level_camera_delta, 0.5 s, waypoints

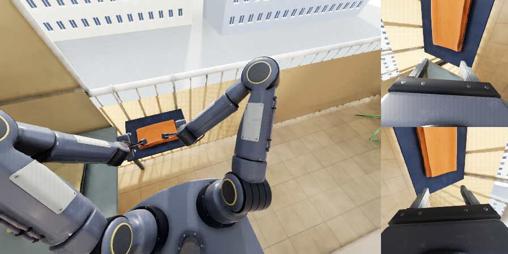R -54 636 416, -19 77 61, -23 -64 73, 80. L -308 638 335, -20 77 60, 23 63 -74, 80. Base. Camera 1541, 0 83 56, 100 0 0

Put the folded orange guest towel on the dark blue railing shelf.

R498495501497500500500 L503494503498500498500
